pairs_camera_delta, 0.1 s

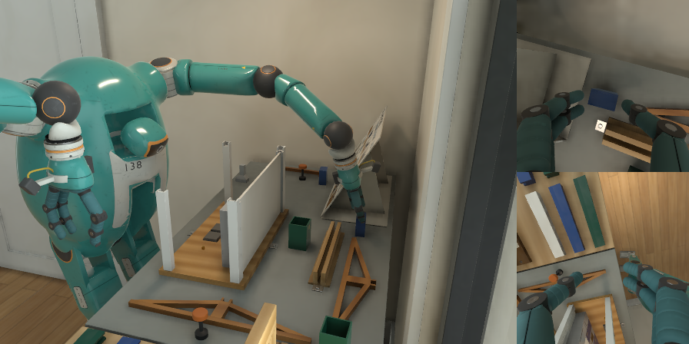R -319 109 785, 2 94 35, -87 -16 46, 57, tips 0 -37 145, 12 37 146, -12 37 146. L 277 104 1201, 33 84 44, -6 48 -88, 53, tips 0 36 145, 12 -35 147, -12 -34 146. Base. Camera 584, -1 -94 -35

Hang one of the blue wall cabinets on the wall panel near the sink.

R: position x=+0 y=+0 z=+0 rotation rx=+0.0 ry=-0.1 rz=+0.1 grip=+1 thumb thumb_x=+0 thumb_y=+1 thumb_z=+0 index index_x=+0 index_y=+0 index_z=+0 middle middle_x=+0 middle_y=+0 middle_z=+0 | L: position x=+0 y=+23 z=+9 rotation rx=-0.1 ry=+0.1 rz=-0.1 grip=+1 thumb thumb_x=+0 thumb_y=+0 thumb_z=+0 index index_x=+0 index_y=-1 index_z=+0 middle middle_x=+0 middle_y=-1 middle_z=+0 | base forward=+0 left=+0 turn_left=+0.0
